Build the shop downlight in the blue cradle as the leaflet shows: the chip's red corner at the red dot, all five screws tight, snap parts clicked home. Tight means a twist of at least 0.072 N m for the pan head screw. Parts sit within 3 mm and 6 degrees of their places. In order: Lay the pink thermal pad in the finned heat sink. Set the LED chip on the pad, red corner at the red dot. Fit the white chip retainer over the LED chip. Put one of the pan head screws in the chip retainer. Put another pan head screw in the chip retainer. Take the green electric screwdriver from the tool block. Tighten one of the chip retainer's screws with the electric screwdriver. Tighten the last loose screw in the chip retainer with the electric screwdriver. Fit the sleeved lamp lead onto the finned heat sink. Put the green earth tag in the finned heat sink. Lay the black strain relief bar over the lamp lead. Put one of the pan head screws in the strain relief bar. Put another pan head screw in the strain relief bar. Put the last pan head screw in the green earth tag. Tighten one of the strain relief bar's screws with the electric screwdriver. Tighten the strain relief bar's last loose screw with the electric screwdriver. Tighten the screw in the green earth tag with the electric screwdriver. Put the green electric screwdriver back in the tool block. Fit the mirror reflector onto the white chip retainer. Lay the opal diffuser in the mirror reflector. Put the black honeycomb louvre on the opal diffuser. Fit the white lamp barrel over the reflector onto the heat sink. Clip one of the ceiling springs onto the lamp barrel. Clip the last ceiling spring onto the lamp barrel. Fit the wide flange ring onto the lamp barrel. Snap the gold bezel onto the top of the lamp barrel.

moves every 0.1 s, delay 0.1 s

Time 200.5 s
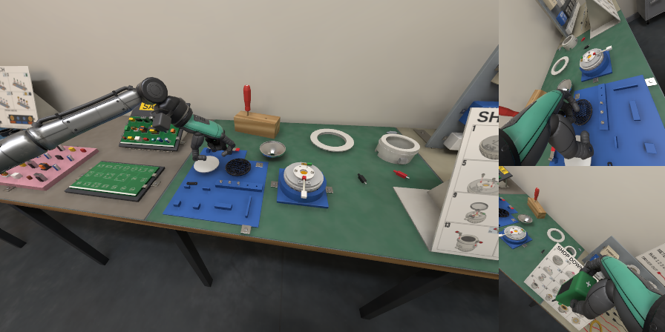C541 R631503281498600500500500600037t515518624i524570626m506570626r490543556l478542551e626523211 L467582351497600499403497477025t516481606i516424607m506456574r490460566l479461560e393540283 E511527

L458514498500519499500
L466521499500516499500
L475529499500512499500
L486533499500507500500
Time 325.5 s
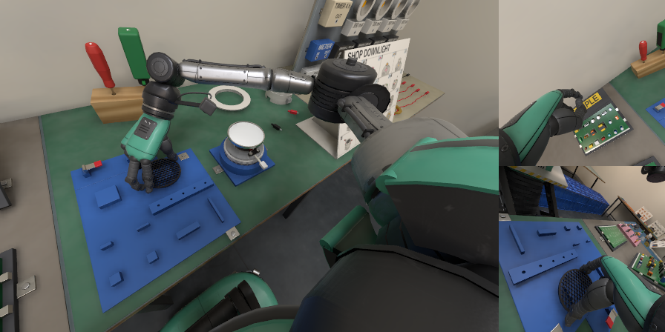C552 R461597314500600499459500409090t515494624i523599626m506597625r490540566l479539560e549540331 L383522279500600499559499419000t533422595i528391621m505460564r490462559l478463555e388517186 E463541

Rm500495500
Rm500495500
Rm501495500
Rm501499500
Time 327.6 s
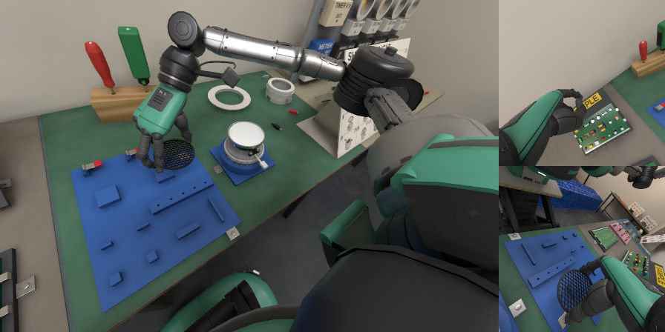C552 R474578319500600500448500415083t515495625i523595627m506592625r490541556l478541551e565533329 L383522279500600499559499419000t533422595i528391621m505460564r490462559l478463555e388517186 E463541

R542472517499513499500e544489486
R543476519499513499500
R546483520500514499500
R547489520500514499500
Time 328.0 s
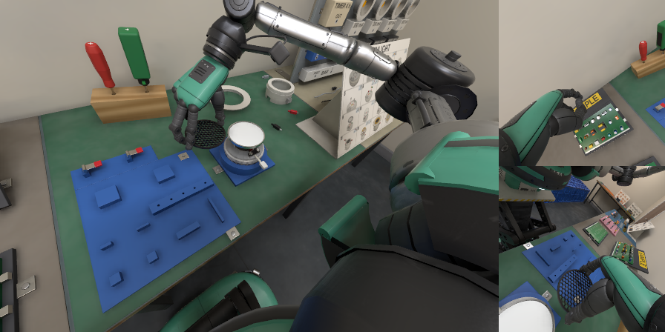C552 R488569326500600499435500424083t515495625i523595627m506592625r490543556l478541551e579530325 L383522279500600499559499419000t533422595i528391621m505460564r490462559l478463555e388517186 E463541

R547495520500514499500
R543499518499513499500
R533506513499510499500
R520510508500506499500
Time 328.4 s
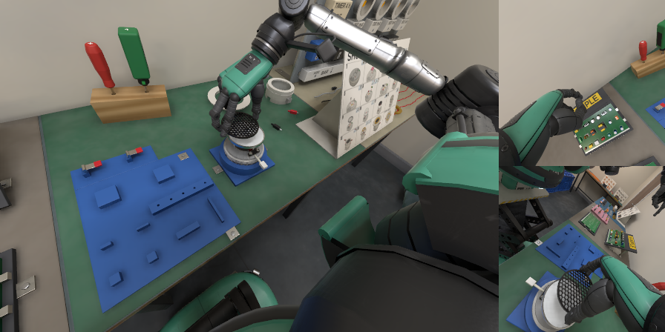C552 R508568334500600499421500439083t515495625i523595627m506592625r490543556l478541551e597531313 L383522279500600499559499419000t533422595i528391621m505460564r490462559l478463555e388517186 E463541

R508509504
hold
R500500500
hold
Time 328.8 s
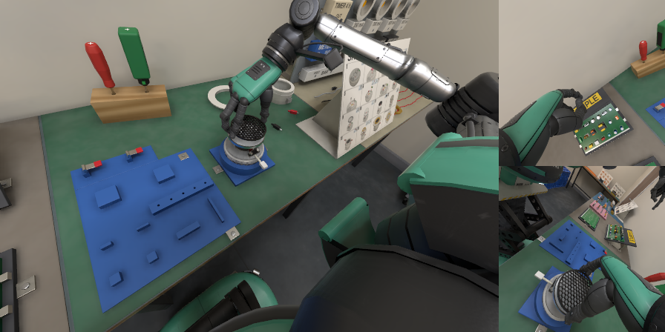C552 R510571335501600499420500441083t515495625i523595627m506592625r490543556l478541551e599531311 L383522279500600499559499419000t533422595i528391621m505460564r490462559l478463555e388517186 E463541

hold
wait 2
R499501500502500502500
R499503500504500503500
R499504500506500504500
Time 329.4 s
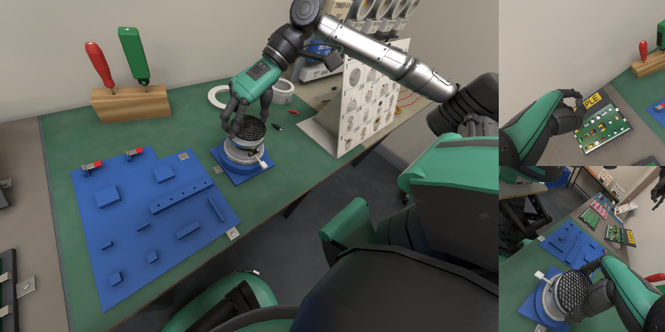C552 R510571335499600502420500441083t515495625i523595627m506592625r490543556l478541551e599531311 L383522279500600499559499419000t533422595i528391621m505460564r490462559l478463555e388517186 E463541

R500504499507500505500
R500505499505500504500
R501506499
R501504498
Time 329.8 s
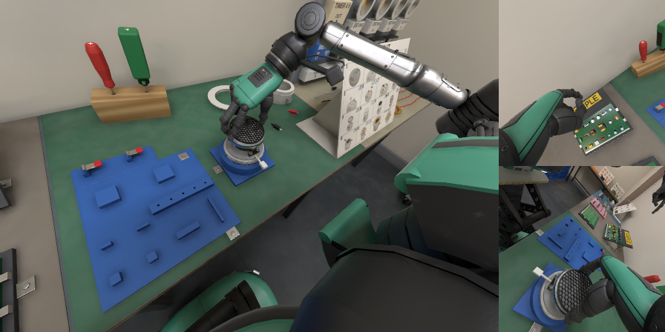C552 R509573335494599508419501441083t515495625i523595627m506592625r490543556l478541551e602531308 L383522279500600499559499419000t533422595i528391621m505460564r490462559l478463555e388517186 E463541

R501502497
R501500498
hold
hold
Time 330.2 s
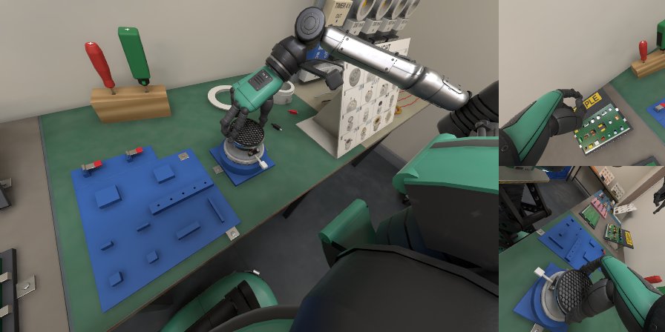C552 R510574334494599508420501441083t515495625i523595627m506592625r490543556l478541551e602532308 L383522279500600499559499419000t533422595i528391621m505460564r490462559l478463555e388517186 E463541

Rt500506501i500501500m500495500
Rt500499500i500501500m500499500
Rm500501500
Rt500499500i500501500m500502500
Rt500499500m500502500
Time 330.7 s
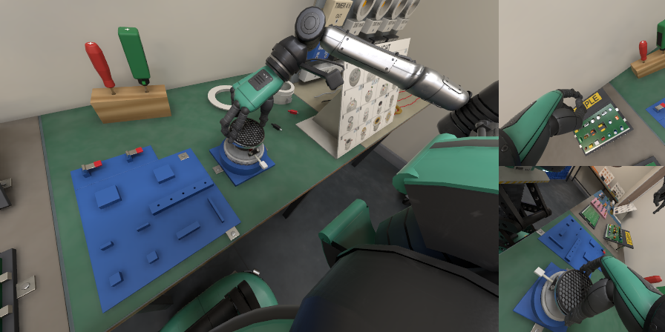C552 R510574334494599508420500441086t514493625i523596627m506593625r490543556l478541551e602532308 L383522279500600499559499419000t533422595i528391621m505460564r490462559l478463555e388517186 E463541

Rm500502500
Ri500502500m500503500r500499502l500499501
Ri500504499m500509500l500499503
Rt500499500i500505499r500498506l500499503
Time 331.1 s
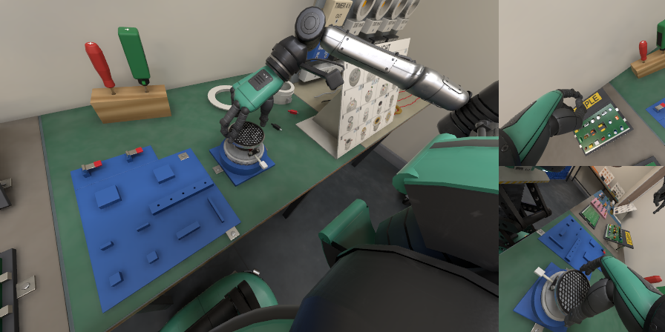C552 R510574334494600508420500441089t514492624i523597627m506596626r490542557l478541551e602532308 L383522279500600499559499419000t533422595i528391621m505460564r490462559l478463555e388517186 E463541

Rt501498500i500504499r500500504l501499506
Ri500503499r500499503l500500504
Rr500500502l500500503
Rr500500502l500500502
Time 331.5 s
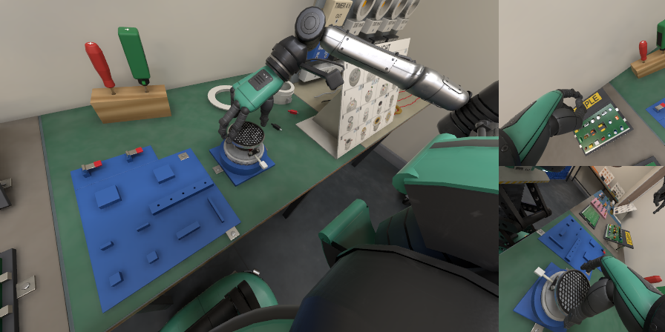C552 R510574334494600508420500441096t515490624i523601626m506603626r490541562l478540557e602532308 L383522279500600499559499419000t533422595i528391621m505460564r490462559l478463555e388517186 E463541

Rr500500502
Rr500500502
hold
Rr500500502l501499501
Rr500499501
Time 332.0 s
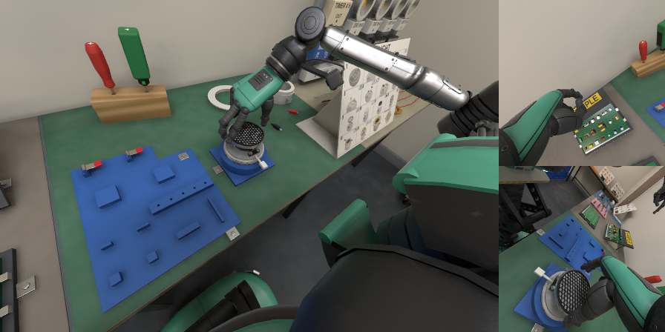C552 R510574334494600508420500441096t515491624i523601626m506603625r490541566l479539559e602532308 L383522279500600499559499419000t533422595i528391621m505460564r490462559l478463555e388517186 E463541

R500495499
R501491499
R500492500
hold
R500499500
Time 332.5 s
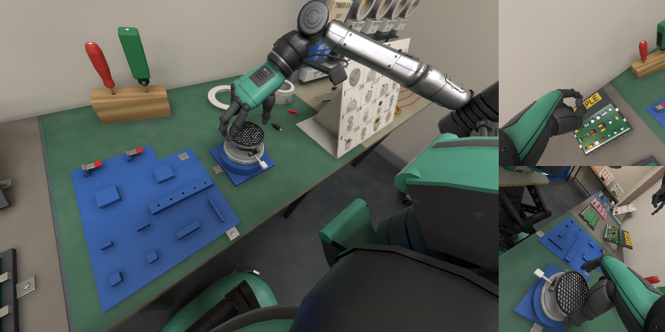C552 R510571334494600508420500441096t515491624i523601626m506603625r490540566l479539560e602531308 L383522279500600499559499419000t533422595i528391621m505460564r490462559l478463555e388517186 E463541

hold
hold
Rt500499500i501504499
Rt500493497i500511495m500505497r500500506l500500501
Rt499484493i499519490m499514493r498508527l500500515
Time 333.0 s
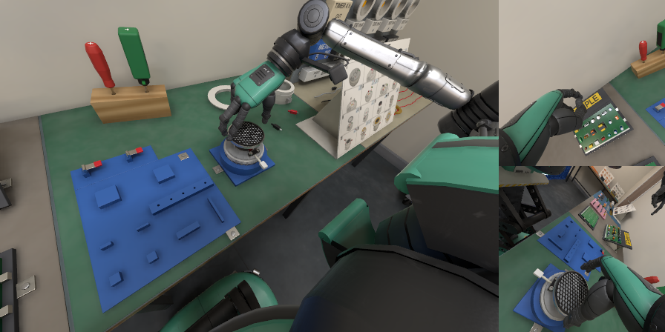C552 R510571334494599508420500441096t515490624i524603625m506604625r490540566l479539560e602531308 L383522279500600499559499419000t533422595i528391621m505460564r490462559l478463555e388517186 E463541

Rt499479487i498522486m498518490r496543547l496520540
Rt499481486i498518486m498517489r494580534l492562539
Rm499512490r498578510l488582508
Rt500495494i499505495m500509492r501549490l494561486
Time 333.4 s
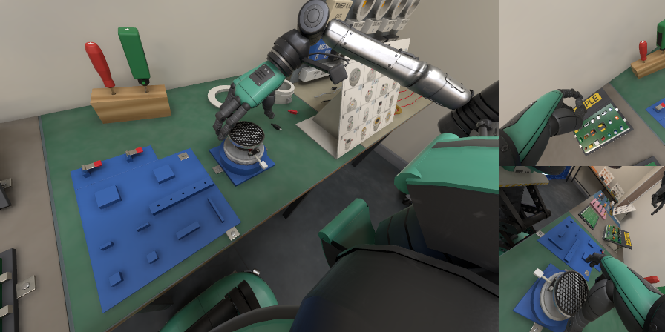C552 R510571334494600508420500441096t515469612i522625612m504621615r484580615l475560602e602531308 L383522279500600499559499419000t533422595i528391621m505460564r490462559l478463555e388517186 E463541

Ri500502498m500505496r503519491l500526483
Rl502508492
R500493501500501500500t500505505i500494505m500494505r502495505l503495505
R500480504500502500500t500511510i500488510m500488510r500488510l502492508
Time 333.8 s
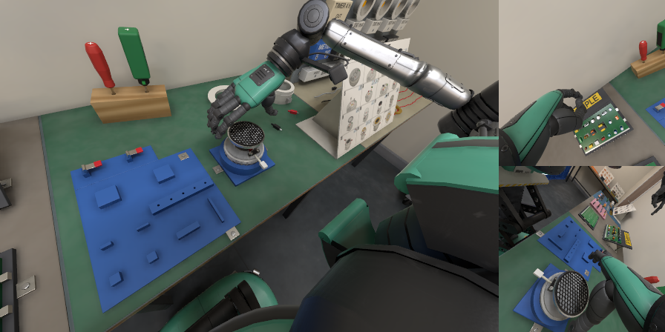C552 R510571334495600508419500441096t515464606i521630607m504630608r487630605l470622587e602531308 L383522279500600499559499419000t533422595i528391621m505460564r490462559l478463555e388517186 E463541

R499468512500506501500t500511509i500488510r500488510l501492508
R499462523500512501500t501510507i500495505m500496504r500495504
R498462533499517501500i500495503m500495503r500496502
R498463539499520501500t500498499i500497501m500499500l500499501
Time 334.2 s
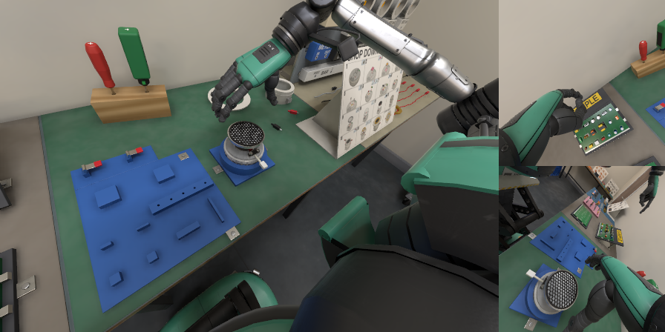C552 R510559341495599509413500451096t515477617i521619617m504619618r487618615l472614596e600530310 L383522279500600499559499419000t533422595i528391621m505460564r490462559l478463555e388517186 E463541

R498465540499520501500t500493495i500497501m500498501
R498466539499521501500t500499499i500499501m500499502r500499501
R498467539500521501500t500503502m500498502e486490512
R498466539500521501500t500503502e485487512
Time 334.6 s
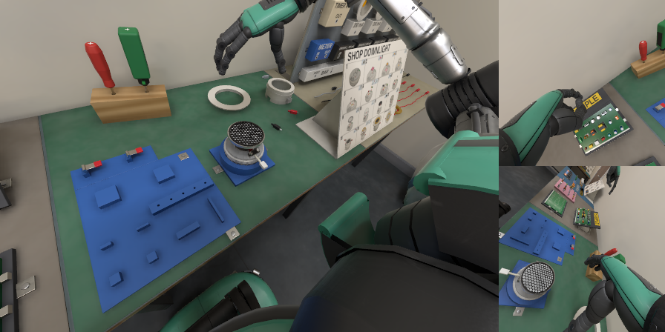C552 R509546355496600508404498474096t515473615i521615618m504617619r487616616l472613596e595528314 L383522279500600499559499419000t533422595i528391621m505460564r490462559l478463555e388517186 E463541

R498465540500520501500t500503501i500499500
R498466540500520501500t502502501
R498466540500520501500t501501501
R498466539500520501500t499500500i500501500
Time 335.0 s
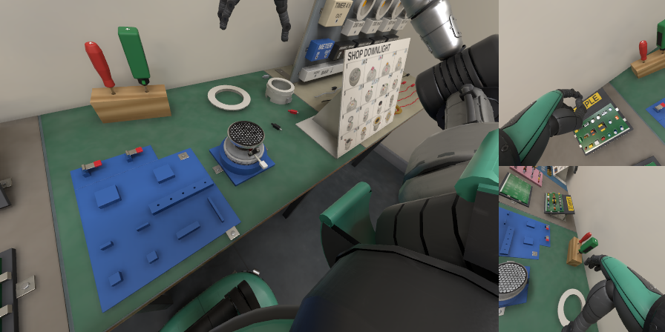C552 R508533371497600508400496502096t516478618i521614619m504615620r487616616l472613596e588523319 L383522279500600499559499419000t533422595i528391621m505460564r490462559l478463555e388517186 E463541

R499468538500521501500
R499471538501521501500
R501476536501520501500
R502481534501520501500
